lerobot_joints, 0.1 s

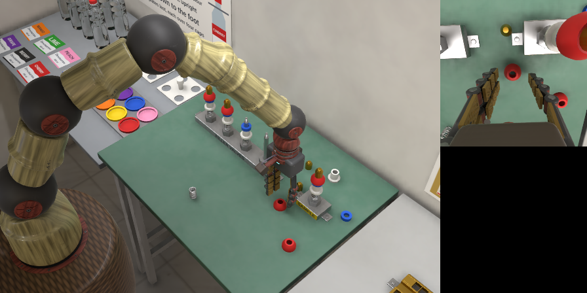R joints 21 27 31 83 1 38 -21, 604 -216 58, 0 1 -100, -1 -100 -1, 55. Torso joints 273. Base. Camera -88 -809 1203, 43 53 -73, 76 -65 -3
{"j1.pos": 20.9, "j2.pos": 27.5, "j3.pos": 30.6, "j4.pos": 83.2, "j5.pos": 0.7, "j6.pos": 38.3, "j7.pos": -20.9, "grip.pos": 41, "t1.pos": 273.5, "forward.pos": 0.0, "left.pos": 0.0, "turn_left.pos": 0.0}

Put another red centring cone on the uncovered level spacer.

{"j1.pos": 20.8, "j2.pos": 27.7, "j3.pos": 30.9, "j4.pos": 83.2, "j5.pos": 0.3, "j6.pos": 37.6, "j7.pos": -20.6, "grip.pos": 41, "t1.pos": 273.5, "forward.pos": 0.0, "left.pos": 0.0, "turn_left.pos": 0.0}
